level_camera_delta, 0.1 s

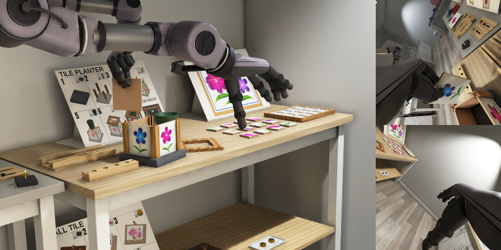R 137 221 1170, 38 92 11, 61 -33 72, 96, tips 15 -12 123, 26 105 124, 5 106 125, -16 106 122, -40 102 103. L -195 243 1773, 32 91 -26, 49 7 87, 0, tips 15 -39 124, 21 -54 125, 5 -53 126, -12 -42 56, -28 -40 51. Base. Camera 494, -1 21 98, 100 3 0

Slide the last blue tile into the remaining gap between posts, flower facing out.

R501500501500500500500t500500500i500500500m500500500r500500500l500500500 L501499501500500500500t505467483i499517492m500518490r500500500l500500500 B525545444
